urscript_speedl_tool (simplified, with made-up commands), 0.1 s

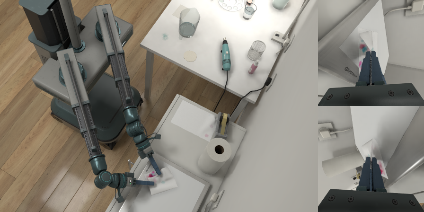R 60 1575 338, 89 45 4, -45 86 24, 4. L 96 1576 391, 49 45 -74, 25 -89 -38, 2. Camera 2423, 6 90 42, 100 -6 0

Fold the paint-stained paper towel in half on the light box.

right: speedl(in_tool([0.000, 0.000, 0.000, 0.00, 0.00, 0.00]), a=5)
right: rq_move(233)
left: speedl(in_tool([-0.004, -0.001, -0.025, -0.06, 0.00, 0.00]), a=5)
left: rq_move(224)
